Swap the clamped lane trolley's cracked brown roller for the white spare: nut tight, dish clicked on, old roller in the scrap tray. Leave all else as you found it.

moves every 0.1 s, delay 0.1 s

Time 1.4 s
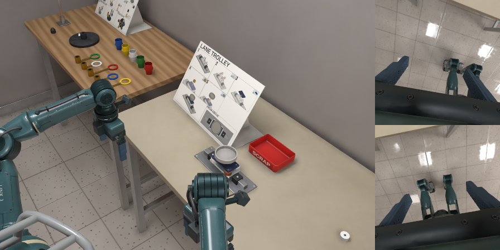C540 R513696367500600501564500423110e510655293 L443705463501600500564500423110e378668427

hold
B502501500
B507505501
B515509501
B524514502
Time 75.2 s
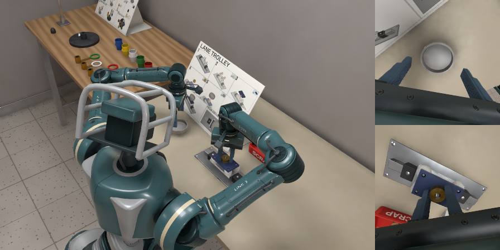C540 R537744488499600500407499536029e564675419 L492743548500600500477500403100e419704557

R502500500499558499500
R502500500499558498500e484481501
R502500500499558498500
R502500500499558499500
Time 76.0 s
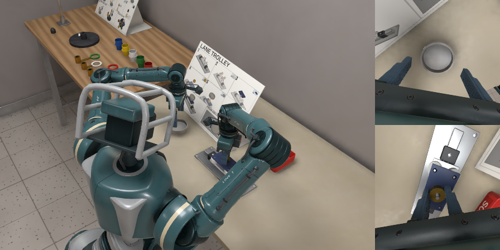C540 R537744488499600501545500589029e552661419 L492743548500600500477500403100e419703557

hold
R500500499499502500500
hold
R500500500
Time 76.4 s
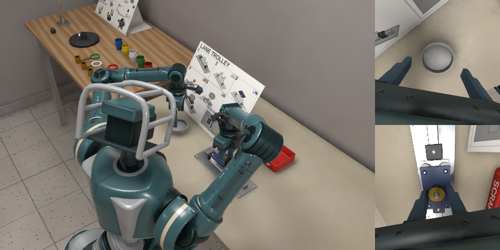C540 R538744488500600500570500571038e548659419 L492743548500600500477500403100e419704557

hold
hold
R500500500500477500500
R500500500500453500500
R500500500501443501500
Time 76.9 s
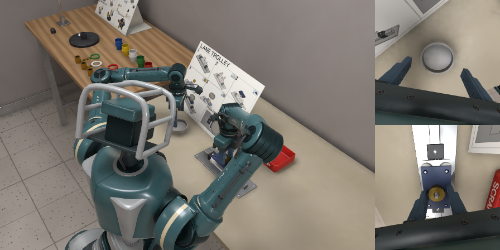C540 R537743488500600500562500579038e549660419 L492743548500600500477500403100e419704557

R500500500501442501500
R499500500500442500500
R499500500500443500500e514515501
R500500500500442501500
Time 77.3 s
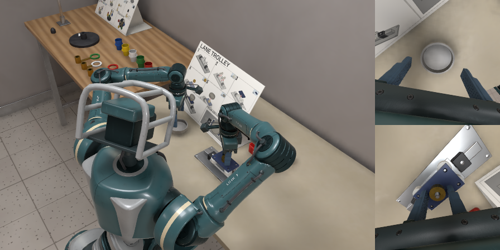C540 R537743488500600500483500599038e558667419 L492743548500600500477500403100e419704557

R500500500500442501500
R500500500500442501500e511515501
R500500500501442500500
R500500500501443500500
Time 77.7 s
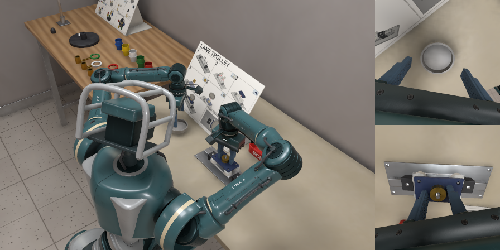C540 R537743488500600500415500553038e563674419 L492743548500600500477500403100e419703557

R500501500500443501500
R500501500500442501500e507513502
R500500500500442501500
R500500500500442500500
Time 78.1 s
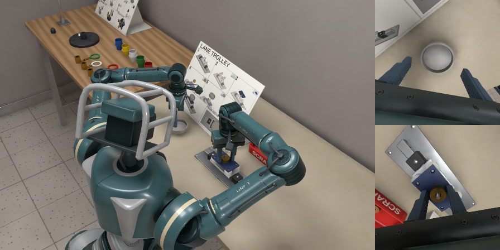C540 R538744488500600500404500474038e567680419 L492743548500600500477500403100e419704557

R500500500500442500500
R500500500500442501500e505511502
R500500500500442501500
R500500500500442501500
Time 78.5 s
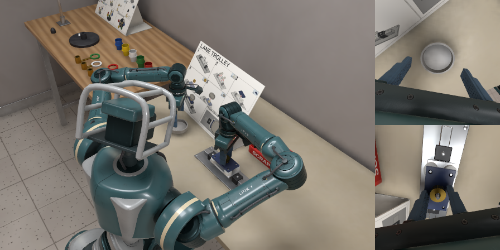C540 R538744488500600500455500411038e570686420 L492743548500600500477500403100e419704557

R500500500500443500500
R500500500500442500500e504511502
R500500500500442501500
R500500500500442501500e503509502
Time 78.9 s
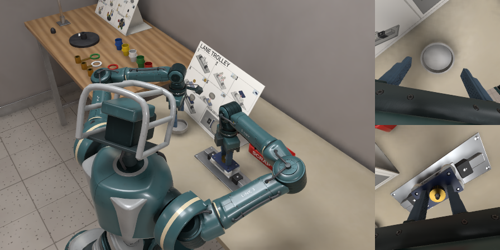C540 R538743488500600500536500407038e572691421 L492743548500600500477500403100e419704557

R500500500500446501500
R499500500500465500500
R500501500500487500500
hold
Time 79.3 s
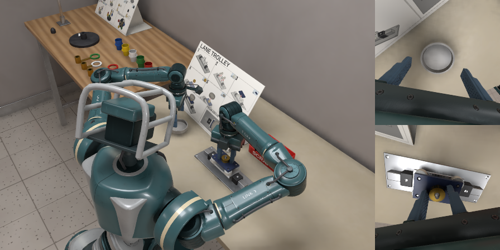C540 R538743488500600500588500453038e573695422 L492743548500600500477500403100e419703557

R500500500500500500480
hold
hold
hold
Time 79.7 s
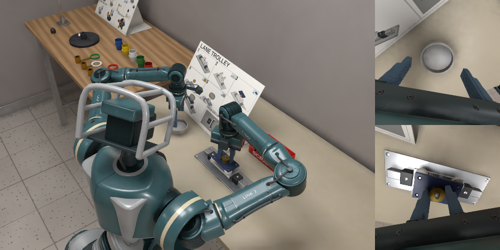C540 R537744488500600500589500455029e573695422 L492743548500600500477500403100e419703557

R501500500500504500500
R501500500500523500500
R501500500500545499500e497489497
R501500500500556499500
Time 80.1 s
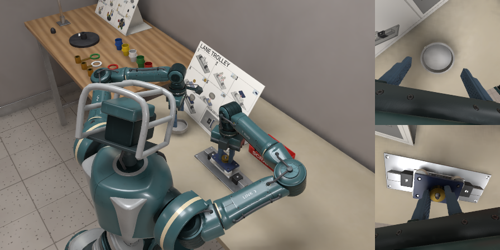C540 R537744488499600500583500444029e573694422 L492743548500600500477500403100e419703557

R501500500500558499500
R501500500500558499500
R501500500499558499500e495486498
R501500500499558499500
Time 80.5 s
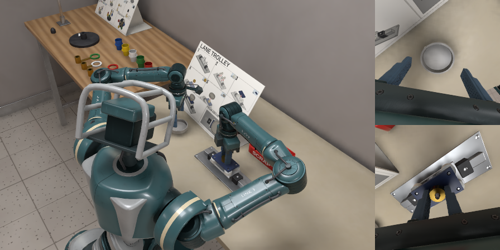C540 R537744488499600500515501401029e572690421 L492743548500600500477500403100e419704557

R501500500499559499500
R501500500499559499500
R501500500499558499500e492485499
R501500500499558499500
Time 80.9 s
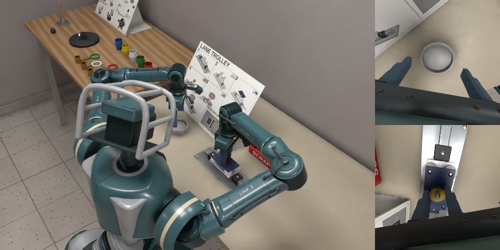C540 R537744488499600501445500416029e570685420 L492743548500600500477500403100e419703557

R501500500499558499500
R501500500499558499500
R501500500499558499500e490483499
R501500500499558499500
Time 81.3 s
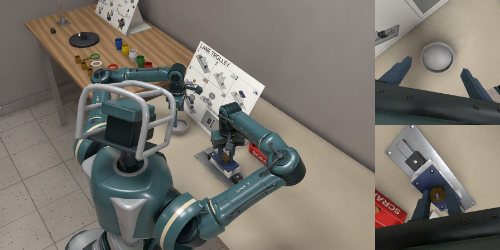C540 R537744488499600500401500484029e567679419 L492743548500600500477500403100e419704557

R501500500499558499500
R501500500499558499500
R502499500499558499500e486481500
R502499500499559499500
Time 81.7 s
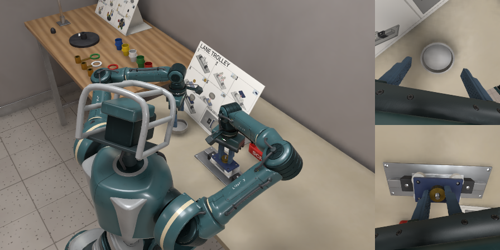C540 R537744488499600500422499563029e563673418 L492743548500600500477500403100e419704557

R502499500499559499500
R502499500499559498500
R502499500498558498500
R502499500499558499500
